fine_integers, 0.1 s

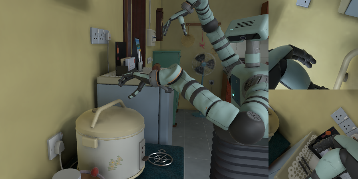R 403 38 574, 0 0 -100, 100 0 0, 81, tips 13 -10 103, 18 89 104, 3 90 105. L 574 328 347, 72 16 -67, -67 44 -61, 55, tips 13 -5 105, 18 -73 106, 4 -73 105. Camera 355 1136 527, 22 -95 -21, -97 -22 0
40343,3783,57428,-22215,-22212,39,8060,1259,-1033,10330,1784,8897,10429,338,8961,10529,57382,32813,34660,-13060,19404,-3730,5529,1268,-540,10483,1773,-7314,10572,358,-7344,10531

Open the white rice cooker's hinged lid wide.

40417,3799,57320,-22210,-22210,27,8060,1258,-1031,10331,1784,8896,10429,337,8961,10529,58002,32955,33978,-13150,19349,-3692,4896,1268,-940,10483,1773,-6914,10572,358,-6744,10531
